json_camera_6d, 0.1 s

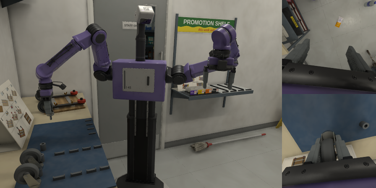R -503 88 1071, -1 96 28, 28 27 -92, 35. L 332 -35 854, -2 96 28, 99 5 -12, 94. Base. Camera 550, 2 -96 -27
{"right": {"position": [-0.503, 0.088, 1.071], "rotation": [0.960, -0.064, 0.272, 0.279, 0.270, -0.921], "gripper": 0.035}, "left": {"position": [0.332, -0.035, 0.854], "rotation": [0.132, -0.271, 0.954, 0.991, 0.053, -0.122], "gripper": 0.094}, "base": [0.000, 0.000, 0.000]}

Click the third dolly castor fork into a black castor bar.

{"right": {"position": [-0.503, 0.087, 1.073], "rotation": [0.960, -0.063, 0.273, 0.279, 0.268, -0.922], "gripper": 0.025}, "left": {"position": [0.331, -0.037, 0.856], "rotation": [0.132, -0.269, 0.954, 0.991, 0.053, -0.122], "gripper": 0.094}, "base": [-0.020, 0.000, -0.041]}
